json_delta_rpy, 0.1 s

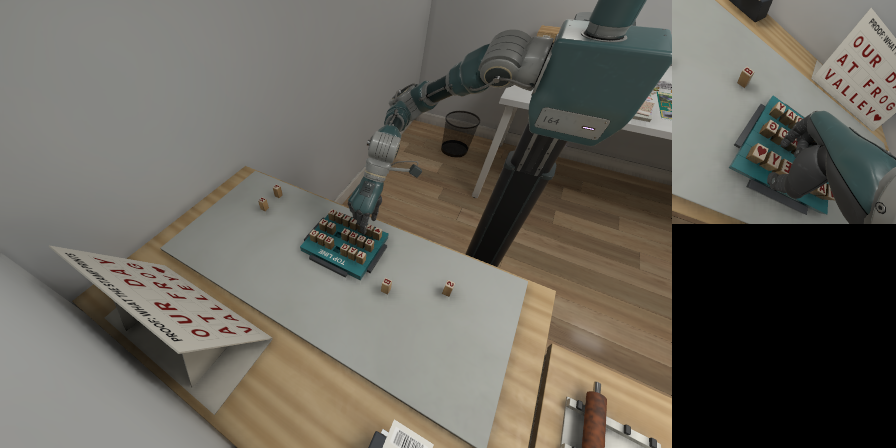R 393 -350 899, -3 1 -100, 100 -3 -3, 28, tips 15 17 125, 15 74 126, 6 45 67, -10 40 60, -21 40 54. Base. Camera 947 -89 1572, -56 -38 -74, -52 85 -4

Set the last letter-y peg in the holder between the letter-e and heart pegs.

{"arm": {"position": {"x": 0.0, "y": -11.3, "z": 21.7}, "rotation": {"roll": -0.1, "pitch": -0.3, "yaw": 1.9}}}
